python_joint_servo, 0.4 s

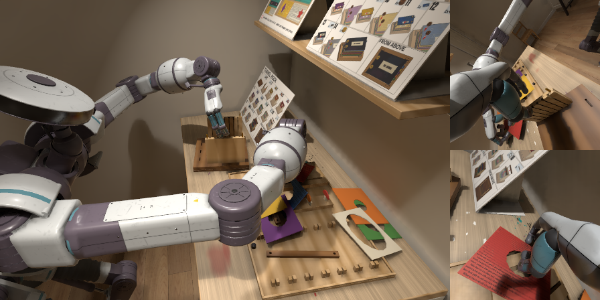R joints 127 8 -94 66 86 -49 11, 901 220 34, 1 3 -100, 65 76 3, 11, tips 24 37 133, 26 80 135, 9 56 78. L joints 112 76 -58 115 122 -73 -64, 622 295 187, 29 -11 -95, 13 99 -8, 38, tips 22 -29 153, 30 -87 155, 6 -87 154. Torso joints 283. Base. Camera 501 -715 746, 11 83 -54, 99 -16 -5
right.servo_j([2.212, 0.142, -1.635, 1.160, 1.494, -0.852, 0.198])
right.gripper.move(0.011)
right.move_thumb(0.024, 0.037, 0.133)
right.move_index(0.026, 0.080, 0.135)
right.move_middle(0.009, 0.056, 0.078)
left.servo_j([1.957, 1.319, -1.008, 2.005, 2.129, -1.272, -1.109])
left.gripper.move(0.038)
left.move_thumb(0.022, -0.029, 0.153)
left.move_index(0.030, -0.087, 0.155)
left.move_middle(0.006, -0.087, 0.154)
torso.move(0.283)
base.move(0.000, 0.000, 0.000)

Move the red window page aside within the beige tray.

right.servo_j([2.200, 0.143, -1.638, 1.162, 1.479, -0.842, 0.204])
right.gripper.move(0.012)
right.move_thumb(0.024, 0.036, 0.133)
right.move_index(0.026, 0.081, 0.135)
left.gripper.move(0.037)
